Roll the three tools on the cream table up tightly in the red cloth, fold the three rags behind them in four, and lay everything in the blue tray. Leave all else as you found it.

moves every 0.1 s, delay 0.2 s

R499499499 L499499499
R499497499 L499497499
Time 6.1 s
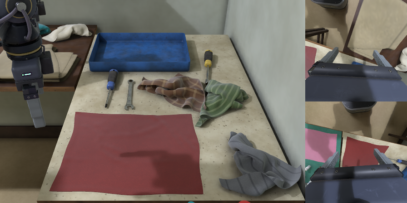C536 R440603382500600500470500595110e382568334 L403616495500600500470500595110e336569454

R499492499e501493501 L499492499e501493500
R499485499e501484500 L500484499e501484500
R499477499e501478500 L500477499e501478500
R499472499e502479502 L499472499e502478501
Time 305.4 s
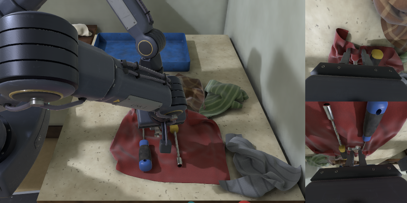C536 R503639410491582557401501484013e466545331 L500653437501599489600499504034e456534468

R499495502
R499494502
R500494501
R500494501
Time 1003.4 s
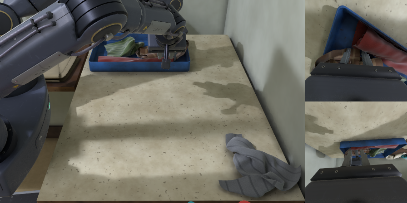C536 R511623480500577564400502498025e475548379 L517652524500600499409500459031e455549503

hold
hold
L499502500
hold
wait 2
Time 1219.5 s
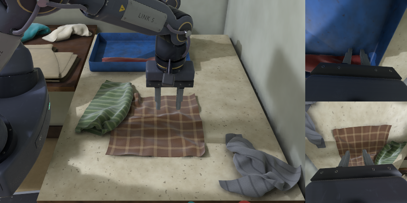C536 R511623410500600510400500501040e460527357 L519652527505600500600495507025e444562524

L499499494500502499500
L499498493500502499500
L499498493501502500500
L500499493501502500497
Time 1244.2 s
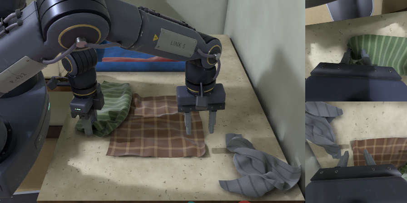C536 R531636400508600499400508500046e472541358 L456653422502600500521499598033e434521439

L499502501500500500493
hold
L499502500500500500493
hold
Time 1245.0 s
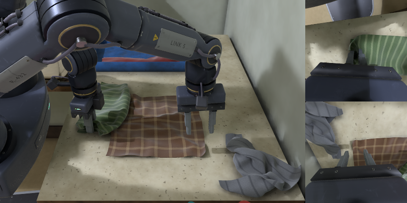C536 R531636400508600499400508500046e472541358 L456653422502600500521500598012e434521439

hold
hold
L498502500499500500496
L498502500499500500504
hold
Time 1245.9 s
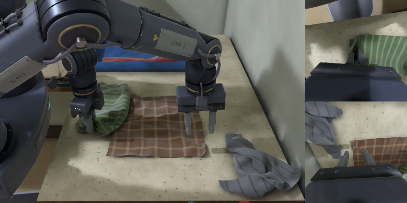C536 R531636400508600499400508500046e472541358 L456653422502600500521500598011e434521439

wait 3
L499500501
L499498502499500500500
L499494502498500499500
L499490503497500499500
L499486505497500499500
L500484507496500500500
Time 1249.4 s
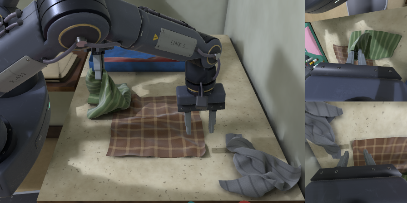C536 R531636400508600499400508500046e472541358 L461627450503592461517538591010e414512493

L502501484506500500500
L503502478508501500500
L503502476509501500500
L503502476509501500500
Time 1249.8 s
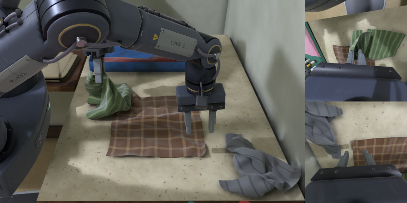C536 R531636400508600499400508500046e472541358 L462628444503595469518530594010e418512488

L503502476510501500500
L504503478509501500500
L505504479509500500500
L505505479509500500500
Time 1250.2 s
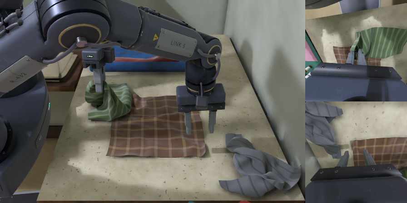C536 R531636400508600499400508500046e472541358 L464629434502598482519518597011e423511476

L505506479509501501500
L505506480508501501500
L505506481508501501500
L506506481509501501500
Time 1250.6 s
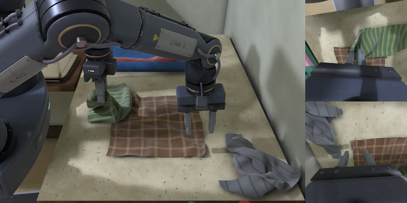C536 R531636400508600499400508500046e472541358 L466631426501600494519506598011e428513462

L507507481510501501500
L509510482511501502500
L511511484512501502500
L512512486512501502500
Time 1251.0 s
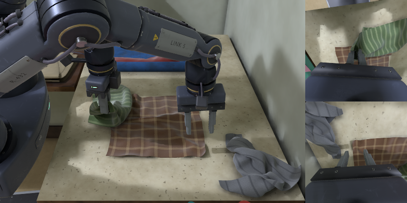C536 R531636400508600499400508500046e471541358 L469635418498600508521492597011e432517447

L510510488510501502500
L507508492507501502500
L504504496504501501500
L501502499
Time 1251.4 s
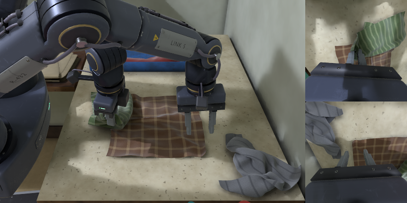C536 R531636400508600499400508500046e471541358 L474639413495597523523479595011e437524435

L500500500501500500500
hold
hold
hold
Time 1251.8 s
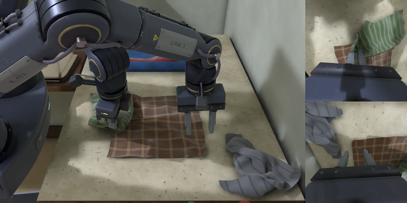C536 R531636400508600499400508500046e471541358 L474640412495597525523477594011e437525433

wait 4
L498500501
L496501500500499499500
L493503499501498498500
L490505498502498498500
L487506497502498498500
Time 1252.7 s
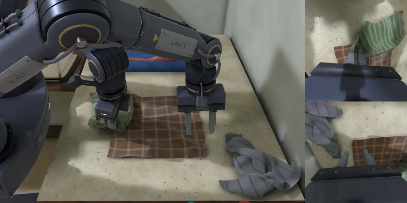C536 R531636400508600499400508500046e471541358 L473640412496597525521476595011e437525432

L485507497502498497500
L485508497502498496500
L486508497502497496500
L486510498501497496500
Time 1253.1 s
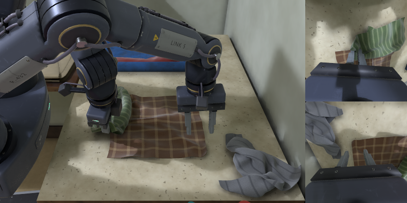C536 R531636400508600499400508500046e471541358 L468644411499596528518472594011e433526428

L486511498500497496500
L488510499500498496500
L490508499500498497500
L492507500500498498500
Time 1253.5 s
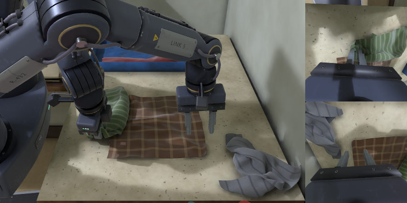C536 R531636400508600499400508500046e472541358 L463648410503596529512470595011e429526422

L494505500
L497502500500500499500
hold
L499499501
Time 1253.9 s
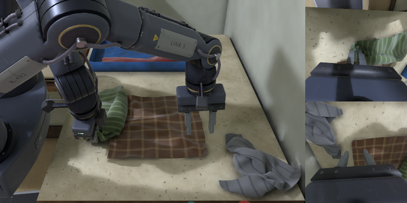C536 R531636400508600499400508500046e472541358 L461650409505595530510470595011e428527420

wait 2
L499499501500500500526
hold
L499499500
hold
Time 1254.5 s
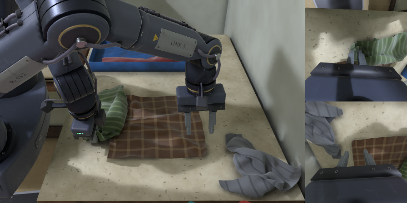C536 R531636400508600499400508500046e472541358 L461650410505595530510470595016e428527420

hold
hold
hold
hold
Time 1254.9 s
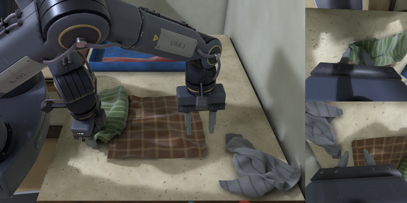C536 R531636400508600499400508500046e472541358 L461650409505595530510470595037e428527420

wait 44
L499499500
L499499498
L499498497
L499497495
L499495493499499500500
L498492492
L498487494498500500500
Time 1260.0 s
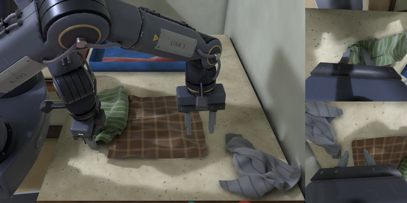C536 R531636400508600499400508500046e472541358 L461649408505595530510470595037e427527420

L497482497497501499500
L497477501495500500500
L498473506494500500500
L499473513494500500500
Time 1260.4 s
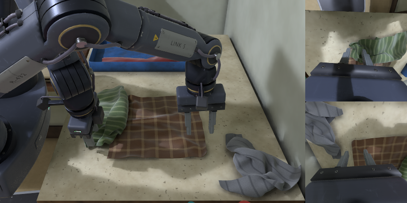C536 R531636400508600499400508500046e472541358 L460644405505596526510473596037e425522425

L500476521494500500500
L501481527494500500500
L502484534494500500500
L502486536495500500500
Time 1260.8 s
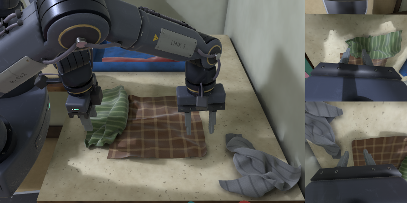C536 R531636400508600499400508500046e472541358 L460633411505598518510482598037e422514439

L502486537495500500500
L502486538495500500500
L502487538494500500500
L503487537494500500500
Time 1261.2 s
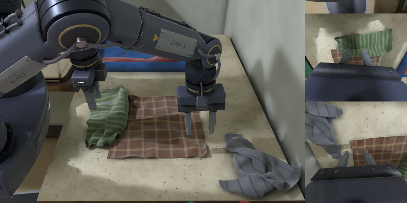C536 R531636400508600499400508500046e472541358 L461628426505599510510490599037e419509456

L502488534495500500500
L502489528497500500500
L501492520498500500500
L500495512
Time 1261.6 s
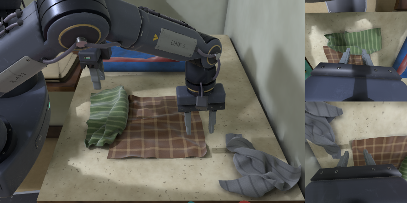C536 R531636400508600499400508500046e472541358 L463623441505600501510498599037e414507471

L499498505
L499499501500500500500
hold
hold
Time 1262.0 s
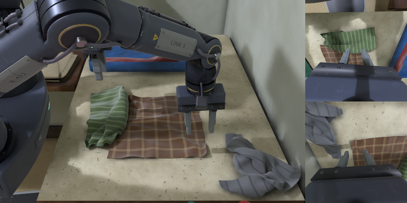C536 R531636400508600499400508500046e472541358 L463621445505600500510500599037e412507474

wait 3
L499500499
hold
hold
L500499500
R499499500500500500497 L500499500500500500510
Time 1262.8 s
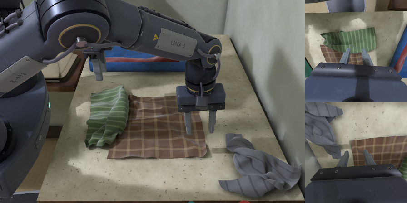C536 R531636400508600499400508500046e472541358 L463621445505600500510500599037e412507474

R496499500 L499499502500501500500
R491498500501500500500 L499500506499502500500
R480497499501500500497 L499501513498505499500
R469496499502499500500 L499502521498508499500
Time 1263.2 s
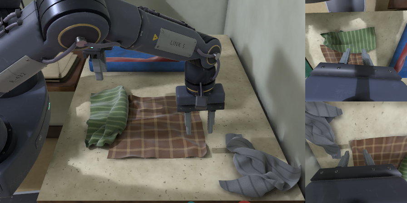C536 R530636400508600500400508500043e471540358 L463621446505600499512500599047e412507475

R458494499502499500497 L499503528497511499500
R450493499502499500500 L499503533497513499500
R446494499502499500497 L499503535496514499500
R447495499502498500500 L499504533496515499500
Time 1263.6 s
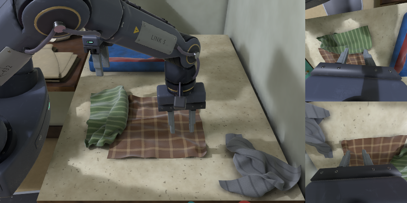C536 R514634400508600502400508499037e463531353 L464622457505600494526504596047e410508482

R448498500502498501500 L499505529496516498500
R451501502501497502500 L498505523497516497500
R452504502500497502500 L497506520497516497500
R454506502500497502500 L496507517496517497500
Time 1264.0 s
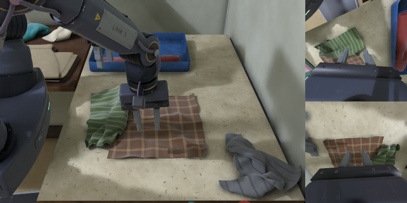C536 R493633400507600505400508497034e453523351 L463624469506599487546509588047e408509489

R454507503500496502503 L496507515496517497500
R454507503500496502500 L496507515496518497500
R456507503500497502500 L497507514496517497500
R459507502499497502500 L496507513497517496500
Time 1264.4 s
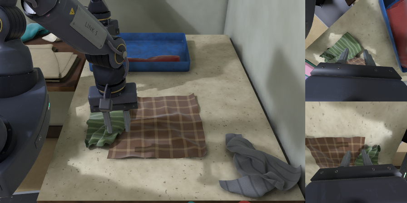C536 R474636402505600505401506492034e448519352 L462627475506598480566511574047e408511493

R467508502499497502497 L497505510497516496500
R475508503499498502500 L497504508498515496500
R483509502498499502500 L497504506498514496500
R489509502498499501500 L497504505498514496500
